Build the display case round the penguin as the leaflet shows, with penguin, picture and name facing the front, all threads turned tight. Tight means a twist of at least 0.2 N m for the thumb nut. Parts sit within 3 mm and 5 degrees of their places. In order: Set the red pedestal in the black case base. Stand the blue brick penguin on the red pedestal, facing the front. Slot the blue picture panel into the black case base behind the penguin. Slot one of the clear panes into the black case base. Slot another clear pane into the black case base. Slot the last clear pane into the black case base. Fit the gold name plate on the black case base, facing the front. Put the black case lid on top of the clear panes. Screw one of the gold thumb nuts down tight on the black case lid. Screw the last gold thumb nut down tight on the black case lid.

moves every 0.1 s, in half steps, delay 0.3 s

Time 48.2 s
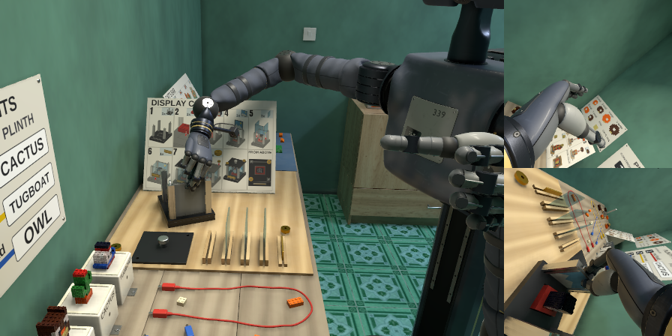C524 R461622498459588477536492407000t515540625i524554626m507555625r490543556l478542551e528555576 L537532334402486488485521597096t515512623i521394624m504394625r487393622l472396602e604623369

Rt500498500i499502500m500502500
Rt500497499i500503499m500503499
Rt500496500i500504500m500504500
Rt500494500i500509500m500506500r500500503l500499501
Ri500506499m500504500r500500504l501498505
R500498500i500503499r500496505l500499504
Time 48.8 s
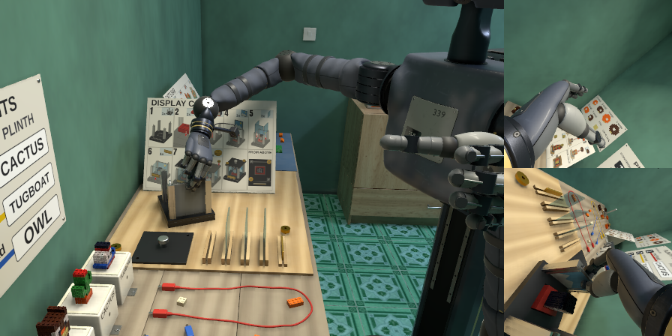C524 R461622499459588477536492407006t515537624i523557626m507558625r490543556l478542551e528555577 L537532334402486488485521597096t515512623i521394624m504394625r487393622l472396602e604623369

Rr500498506l500499503
Ri500499500r500500503l501498503
Rr500501503l501498503
Rr500500502
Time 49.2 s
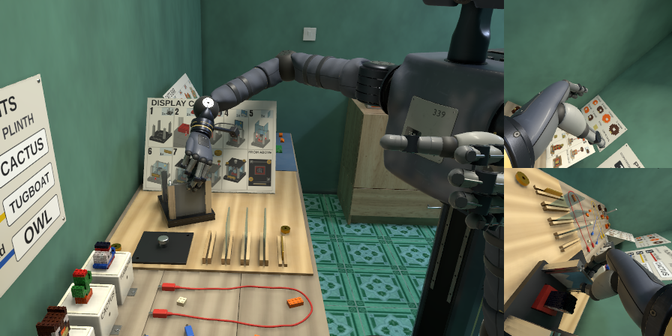C524 R461622499459588477536492407015t515532624i523563625m507562625r490540562l478540555e528555577 L537532334402486488485521597096t515512623i521394624m504394625r487393622l472396602e604623369

hold
Rr500499501l500501501
Rt500497500i500503500m500502500r500499501
R500490500
R502478499500502500500l500500501
R509458491501512497500
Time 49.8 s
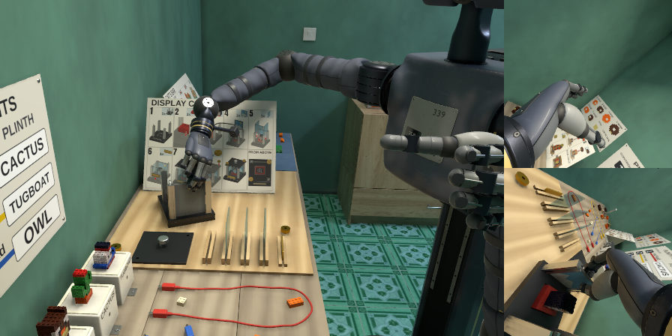C524 R461622499459588477536492407016t515532624i523562625m507563625r490540566l478539559e528555577 L537532334402486488485521597096t515512623i521394624m504394625r487393622l472396602e604623369

R514446481503526494500
R519454472504540491500
R523472467502548487500
R525484466501550486500
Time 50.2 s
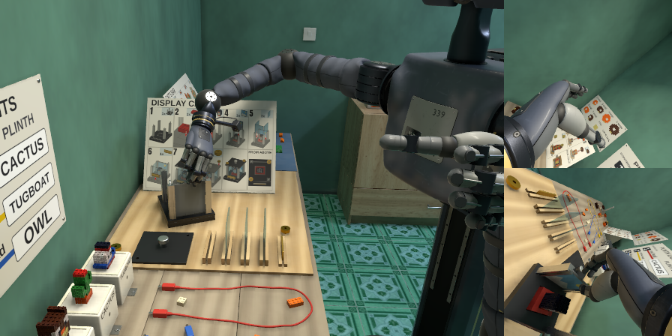C524 R462614497459589482527493404020t515529624i523565625m507564625r490540566l478539559e530553578 L537532334402486488485522597096t515512623i521394624m504394625r487393622l472396602e604623369

R523492467500548488500
R523498467499548489500
R523502467498550488500
R523504467497552486500
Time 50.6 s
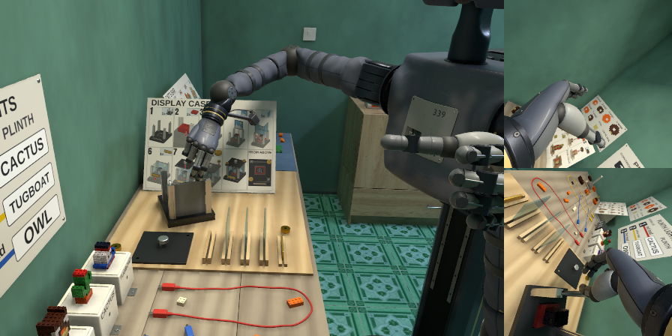C524 R467610491463593497491494401020t515529624i523565625m507564625r490540566l478539559e531551579 L537532334402486488485521597096t515512623i521394624m504394625r487393622l472396602e604623369

R524508464495556487500e469506473
R525508463493560488500e466512471
R525510463492562489500e460506460
R525508463490562490500
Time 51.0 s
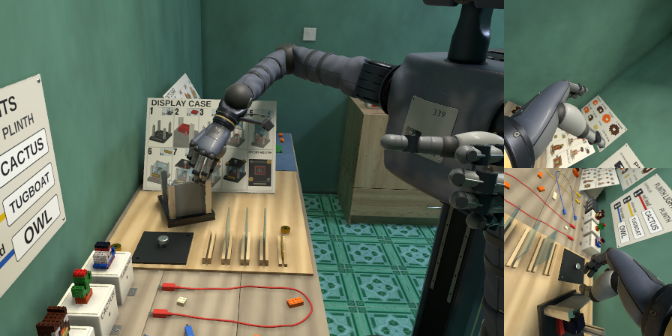C524 R473611484473596507454494411020t515529624i523565625m507564625r490540566l478539559e526550575 L537532334402486488485521597096t515512623i521394624m504394625r487393622l472396602e603623369

R527510462488560491500
R527510462488560491500
R528514464488560491500
R526514465487560493500
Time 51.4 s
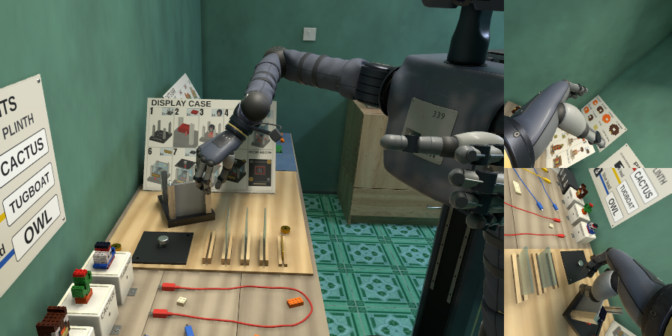C524 R479613476485598509420494441020t515529624i523565625m507564625r490540566l478539559e517552565 L537532334402486488485521597096t515512623i521394624m504394625r487393622l472396602e603623369

R527516467486558496500
R527518469486554496500e466512430
R519520476490540499500
R511520487495524498500
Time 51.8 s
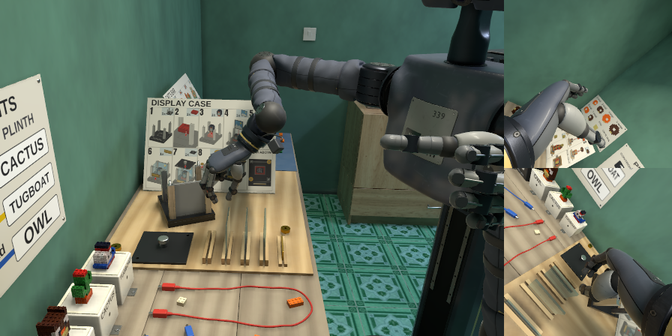C524 R485617468493600504402494481020t515529624i523565625m507564625r490540566l478539559e508555551 L537532334402486488485521597096t515512623i521394624m504394625r487393622l472396602e603623369

R504514495497510499500
R502504499
R500502500500500500500
hold
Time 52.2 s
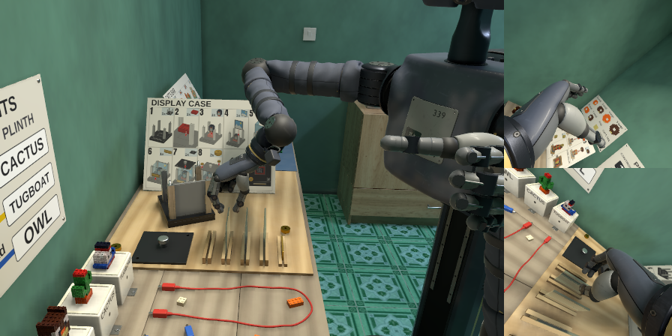C524 R488620465495600500400495502020t515529624i523565625m507564625r490540566l478539559e504557543 L537533334402486488485521597096t515512623i521394624m504394625r487393622l472396602e603623369

hold
hold
R499512503499502498500
R497524504t500505500i500496500m499496500
R497530504t500506500
